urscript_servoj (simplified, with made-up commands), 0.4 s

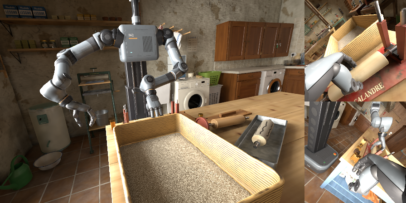R joints -2 68 -18 91 106 -71 -97, 387 -414 873, 1 1 -100, -3 100 1, 33, tips 16 22 123, 26 72 125, 6 71 125, -15 72 121. L joints 30 15 -73 86 -4 -72 84, 486 -72 855, -2 -1 -100, -100 0 2, 40, tips 17 -18 124, 26 -74 125, 6 -75 125, -15 -75 121. Torso joints 797. Base. Camera 1149 -296 1163, -91 31 -28, 34 94 -6
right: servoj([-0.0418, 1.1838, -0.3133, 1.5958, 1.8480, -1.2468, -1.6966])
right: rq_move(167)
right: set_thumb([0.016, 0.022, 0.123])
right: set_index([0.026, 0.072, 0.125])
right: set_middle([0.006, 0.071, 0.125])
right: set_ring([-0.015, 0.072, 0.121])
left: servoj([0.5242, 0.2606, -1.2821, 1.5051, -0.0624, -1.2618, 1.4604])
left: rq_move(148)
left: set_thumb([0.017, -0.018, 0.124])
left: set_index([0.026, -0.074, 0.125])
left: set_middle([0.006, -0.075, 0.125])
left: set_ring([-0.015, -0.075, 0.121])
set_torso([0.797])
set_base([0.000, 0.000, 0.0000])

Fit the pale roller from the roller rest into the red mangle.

right: servoj([-0.0438, 1.1852, -0.3120, 1.5981, 1.8485, -1.2461, -1.6962])
right: rq_move(166)
right: set_thumb([0.016, 0.022, 0.124])
right: set_ring([-0.015, 0.071, 0.121])
left: servoj([0.5215, 0.2619, -1.2812, 1.5106, -0.0634, -1.2672, 1.4625])
left: rq_move(137)
left: set_thumb([0.017, -0.015, 0.124])
left: set_index([0.026, -0.077, 0.125])
left: set_middle([0.006, -0.077, 0.125])
left: set_ring([-0.015, -0.077, 0.121])
set_base([0.000, 0.000, 0.0002])
